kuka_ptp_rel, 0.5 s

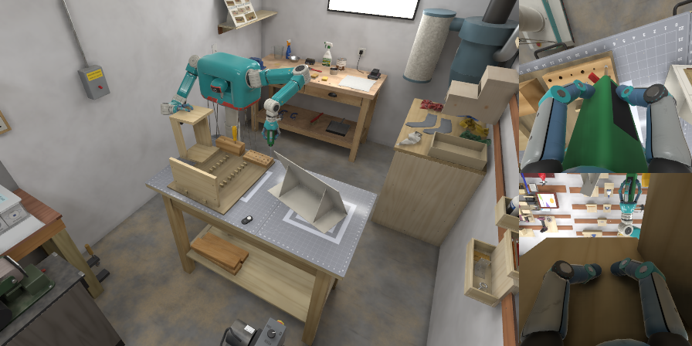R joints 38 10 -24 85 114 -60 -115, 444 62 1254, -13 98 14, -70 -20 69, 21, tips 0 -16 120, 17 0 122, 0 19 123, -19 0 122. L joints 93 121 -112 119 97 -69 -44, 265 548 1154, 0 0 -100, -57 82 -1, 35, tips 0 25 122, 25 0 122, 0 -23 121, -23 0 121. Torso joints 651. Base. Camera 1525 1389 2123, -62 -46 -63, -59 81 0

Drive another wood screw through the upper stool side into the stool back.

R: GRIP(6.4)
L: PTP_REL {A1 -0.14, A2 -0.21, A3 -0.15, A4 -0.03, A5 -0.09, A6 0.32, A7 0.12}
L: GRIP(20.3)
L: SET_index({index_x 0.0, index_y 0.0, index_z -0.1})
L: SET_middle({middle_x 0.0, middle_y 0.0, middle_z 1.0})
